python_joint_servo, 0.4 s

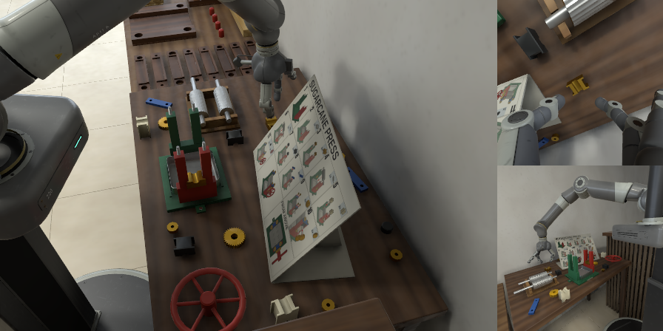R joints -43 66 16 67 -42 54 -23, 522 539 94, 13 1 -99, 23 97 4, 54, tips 0 -40 176, 30 125 157, 0 38 178, -30 125 157. Torso joints 883. Base. Camera 532 -427 845, -6 68 -73, 100 9 0
arm.servo_j([-0.745, 1.144, 0.277, 1.175, -0.735, 0.936, -0.402])
arm.gripper.move(0.054)
arm.move_thumb(0.000, -0.040, 0.176)
arm.move_index(0.030, 0.125, 0.157)
arm.move_middle(0.000, 0.038, 0.178)
arm.move_ring(-0.030, 0.125, 0.157)
torso.move(0.883)
base.move(0.000, 0.000, 0.000)

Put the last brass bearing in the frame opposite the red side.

arm.servo_j([-0.790, 1.241, 0.223, 0.953, -0.653, 1.123, -0.184])
arm.move_thumb(0.000, -0.039, 0.176)
arm.move_ring(-0.030, 0.124, 0.158)
